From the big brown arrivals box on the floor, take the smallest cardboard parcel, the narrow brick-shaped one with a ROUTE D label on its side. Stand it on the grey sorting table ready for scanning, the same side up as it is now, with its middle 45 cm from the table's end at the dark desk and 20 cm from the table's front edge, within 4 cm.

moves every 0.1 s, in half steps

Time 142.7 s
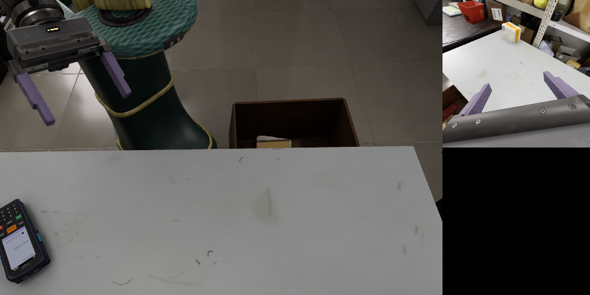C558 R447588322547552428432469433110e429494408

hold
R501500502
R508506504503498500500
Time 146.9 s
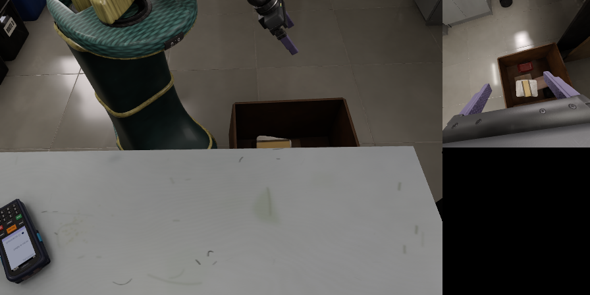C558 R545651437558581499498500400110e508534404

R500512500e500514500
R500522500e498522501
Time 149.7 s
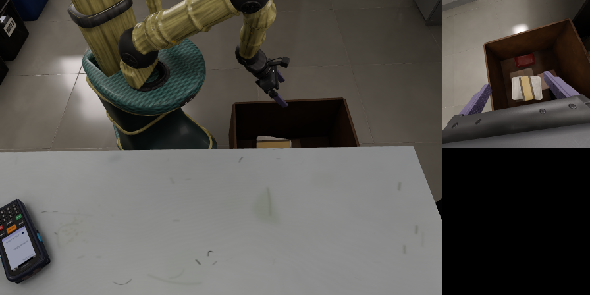C558 R545711437558581499498500400110e509592404

R500538500e498538501
R500538500e500540500
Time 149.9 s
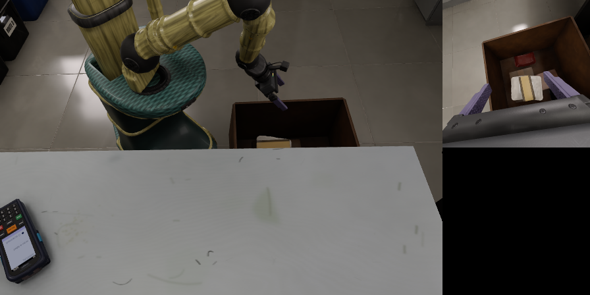C558 R545715437558581499498500400110e509597404

R500536500e500538500
R500534500e498536501
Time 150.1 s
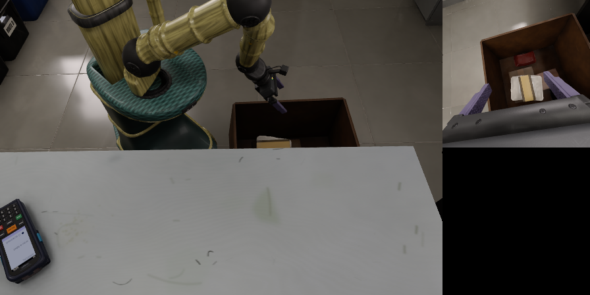C558 R545719437558581499498500400110e509601404

R500534500e498536501
R498532501e497534502
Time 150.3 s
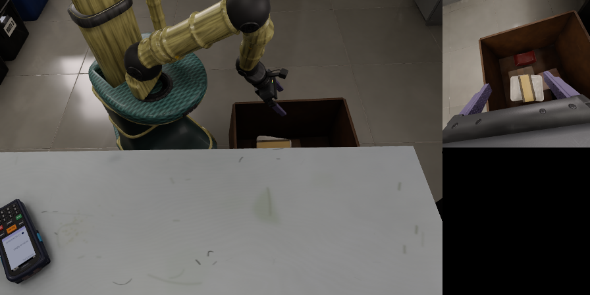C558 R545723437558581498498500400110e509604404

R500526500e492526503
R500516500e494518502
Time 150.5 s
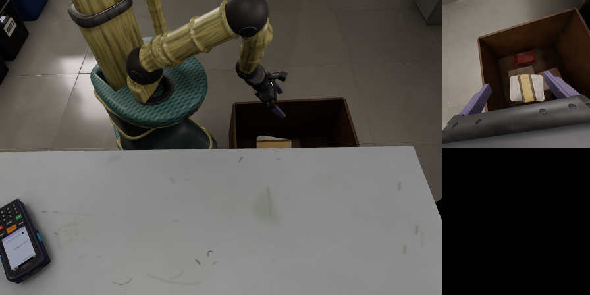C558 R545726437558581498498500400110e508607404

R500508500e498510501
Re500504500
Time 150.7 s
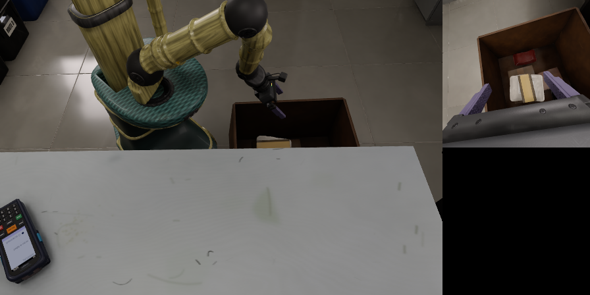C558 R545726437558581499498500400110e508608404

hold
hold
R500502500
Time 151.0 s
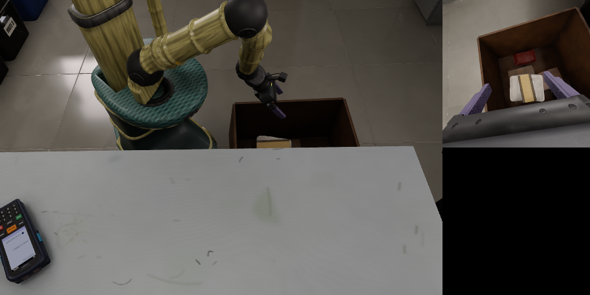C558 R545726437558581499498500400110e507608404

R497510500
R494522499
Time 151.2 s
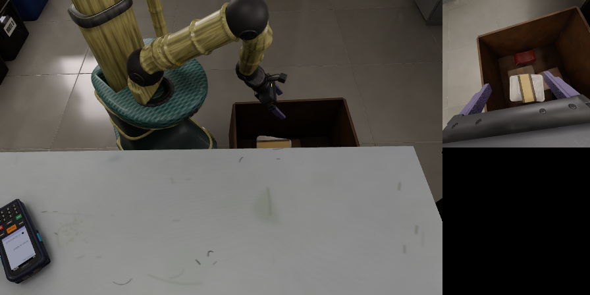C558 R545727437558581499498500400110e508609404

R490544497
R488564494500500497500
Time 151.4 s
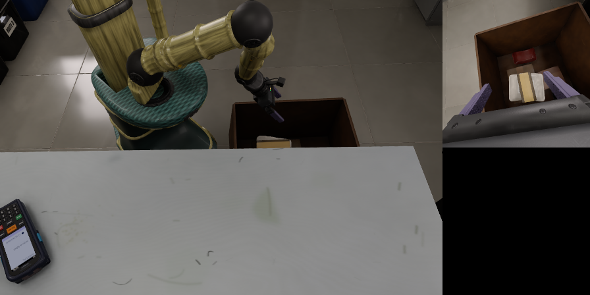C558 R544733437559581499498500400110e511614403

R486582491e546596481
R483594490e544608485
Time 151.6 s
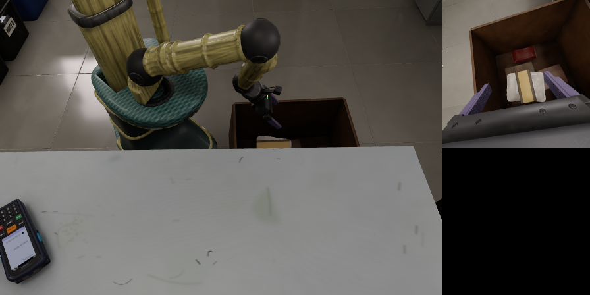C558 R542743435559580499498500400110e516624401

R481602494e539618482
R480602493e529620486
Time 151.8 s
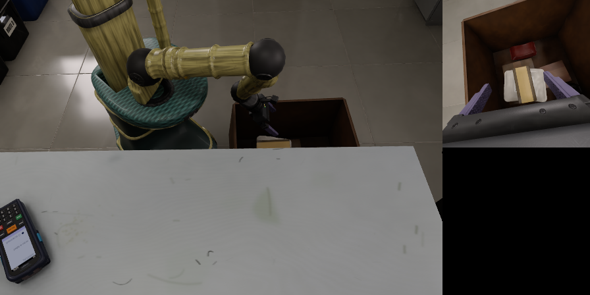C558 R540754435559581499498500400110e520637399

R480598490500500497500e522614489
R481594491
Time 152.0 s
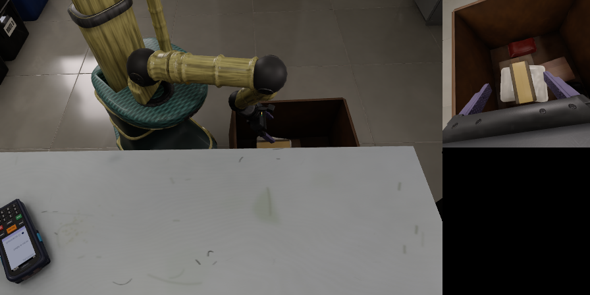C558 R538765434560580499498500400110e523649398

R484582492
R487564492
